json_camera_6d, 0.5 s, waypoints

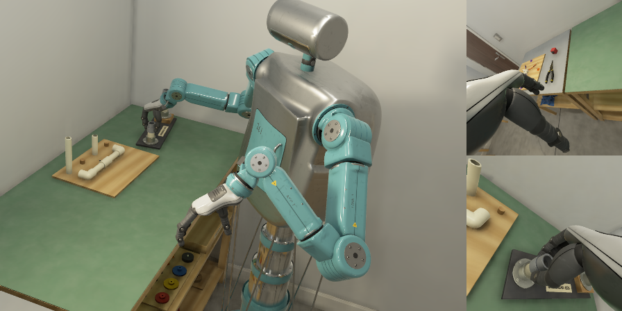R -330 -114 2012, -15 86 48, -82 -38 43, 28, tips 14 24 125, 21 68 126, 4 68 125. L -66 183 1159, -13 87 48, 92 -7 39, 96, tips 15 12 123, 21 -106 124, 4 -106 125. Base. Camera 988, 13 -87 -48
{"right": {"position": [-0.330, -0.114, 2.012], "rotation": [-0.551, 0.336, -0.764, -0.822, -0.379, 0.426], "gripper": 0.028, "thumb": [0.014, 0.024, 0.125], "index": [0.021, 0.068, 0.126], "middle": [0.004, 0.068, 0.125]}, "left": {"position": [-0.066, 0.183, 1.159], "rotation": [-0.373, -0.493, 0.786, 0.918, -0.074, 0.389], "gripper": 0.096, "thumb": [0.015, 0.012, 0.123], "index": [0.021, -0.106, 0.124], "middle": [0.004, -0.106, 0.125]}, "base": [0.000, 0.000, 0.000]}

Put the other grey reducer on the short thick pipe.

{"right": {"position": [-0.329, -0.128, 2.003], "rotation": [-0.551, 0.336, -0.764, -0.822, -0.379, 0.426], "gripper": 0.045, "thumb": [0.015, 0.016, 0.125], "index": [0.021, 0.077, 0.126], "middle": [0.004, 0.077, 0.125]}, "left": {"position": [-0.066, 0.183, 1.159], "rotation": [-0.373, -0.493, 0.786, 0.918, -0.074, 0.389], "gripper": 0.096, "thumb": [0.015, 0.012, 0.123], "index": [0.021, -0.106, 0.124], "middle": [0.004, -0.106, 0.125]}, "base": [0.000, 0.000, 0.000]}
